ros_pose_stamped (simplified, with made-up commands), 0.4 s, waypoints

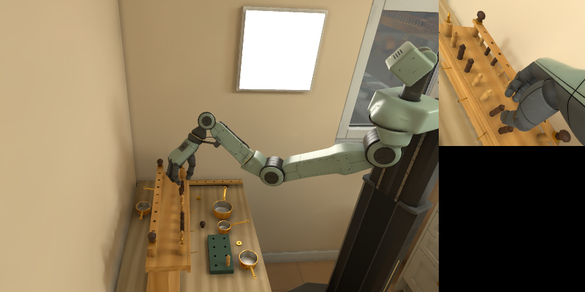R 674 -413 354, 0 0 -100, 99 14 0, 29, tips 20 32 149, 31 80 150, 8 80 150, -13 48 80. Base. Camera 1056 593 1147, -41 -76 -51, -89 45 5
pose: {position: {x: 0.6740, y: -0.4132, z: 0.3544}, orientation: {x: -0.655, y: -0.756, z: 0.002, w: 0.001}}
gripper: {position: 0.0289}
thumb: {thumb_x: 0.0196, thumb_y: 0.0321, thumb_z: 0.1488}
index: {index_x: 0.0306, index_y: 0.0799, index_z: 0.1501}
middle: {middle_x: 0.0079, middle_y: 0.0802, middle_z: 0.1498}
ring: {ring_x: -0.0134, ring_y: 0.0482, ring_z: 0.0798}
base: {forward: 0.0000, left: 0.0000, turn_left: 0.000}

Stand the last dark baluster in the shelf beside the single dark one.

pose: {position: {x: 0.6780, y: -0.4139, z: 0.3144}, orientation: {x: -0.650, y: -0.760, z: 0.001, w: 0.000}}
gripper: {position: 0.0292}
thumb: {thumb_x: 0.0197, thumb_y: 0.0325, thumb_z: 0.1489}
index: {index_x: 0.0303, index_y: 0.0799, index_z: 0.1499}
middle: {middle_x: 0.0079, middle_y: 0.0799, middle_z: 0.1498}
ring: {ring_x: -0.0134, ring_y: 0.0481, ring_z: 0.0799}
